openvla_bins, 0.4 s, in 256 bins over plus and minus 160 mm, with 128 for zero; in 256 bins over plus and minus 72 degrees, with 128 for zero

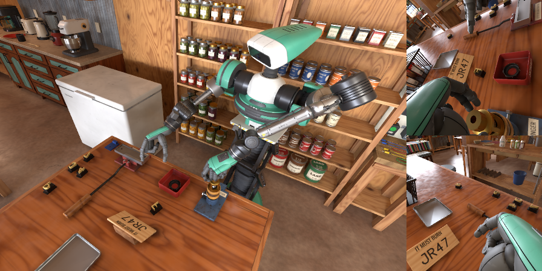R -197 91 799, -4 100 0, -100 -4 -3, 48, tips 15 3 125, 15 90 126, 7 43 74, -10 41 66, -21 40 59. L 47 163 797, -6 79 61, 98 -7 20, 40, tips 15 -19 124, 24 -75 125, 6 -74 125, -10 -41 66, -21 -39 59. Base. Camera 794, 6 -78 -62

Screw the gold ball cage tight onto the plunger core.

128 128 128 128 128 128 129 128 128 128 128 128 128 128 128 128 128 128 128 128 128 128 128 128 128 132 91 99 108 128 128 128 128 128 128 128 128 128 128 128 128 128 128 128 128 128 128
